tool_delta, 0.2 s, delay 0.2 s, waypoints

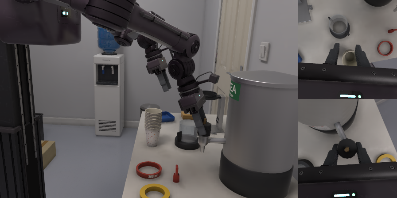R 185 299 756, 38 91 -17, -40 -1 -92, 40. L 80 222 1001, 40 91 -13, -31 0 -95, 36. Base. Camera 475, 1 26 96, 100 -3 0

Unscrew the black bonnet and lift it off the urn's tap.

R503499501545501406490 L500500501500500500500 B500500500
